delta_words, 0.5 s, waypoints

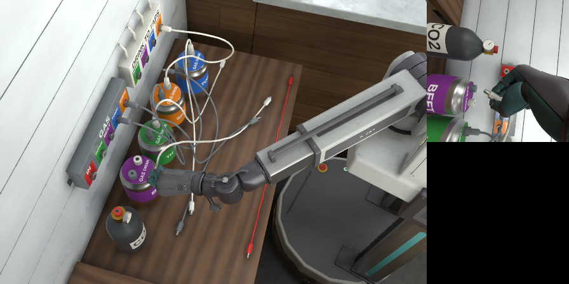R -156 1134 536, -53 49 70, -85 -25 -47, 11, tips 15 33 122, 23 59 122, 5 59 123, -8 28 65, -17 31 56. Base. Camera 2155, 0 87 49, 100 0 0

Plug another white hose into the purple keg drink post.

R left 65 up 13 away 62 tipaway 26 cw 1 tipright 1 close 11t501523490i499490497m500488494r500500498l501500501 B500500500
